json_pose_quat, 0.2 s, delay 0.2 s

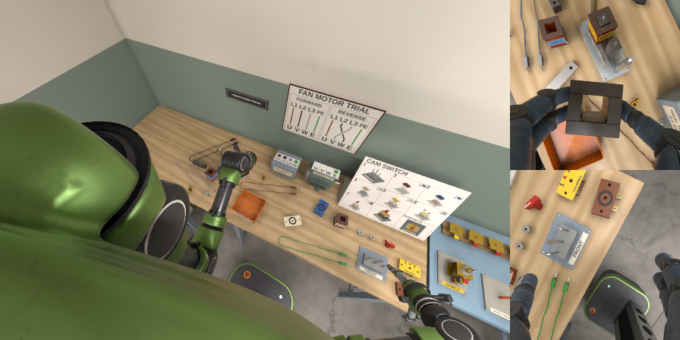R 339 -401 196, 22 -14 -97, -80 -59 -10, 126, tips 0 -75 146, 12 74 147, -12 74 147. L 499 337 208, 17 34 -93, 90 -44 0, 44, tips 0 30 145, 12 -31 146, -12 -31 146. Camera 93 35 983, 46 26 -85, 50 -87 0
{"right": {"position": [0.339, -0.401, 0.196], "rotation": [0.012, 0.882, -0.453, 0.131], "gripper": 0.126, "thumb": [0.000, -0.075, 0.146], "index": [0.012, 0.074, 0.147], "middle": [-0.012, 0.074, 0.147]}, "left": {"position": [0.499, 0.337, 0.208], "rotation": [0.100, -0.833, -0.518, -0.166], "gripper": 0.044, "thumb": [0.000, 0.030, 0.145], "index": [0.012, -0.031, 0.146], "middle": [-0.012, -0.031, 0.146]}}

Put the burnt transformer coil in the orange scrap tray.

{"right": {"rotation": [0.012, 0.882, -0.452, 0.131]}, "left": {"position": [0.433, 0.271, 0.156], "rotation": [0.073, -0.908, -0.374, -0.175], "gripper": 0.029, "thumb": [0.000, 0.010, 0.139], "index": [0.012, -0.014, 0.142], "middle": [-0.012, -0.014, 0.142]}}
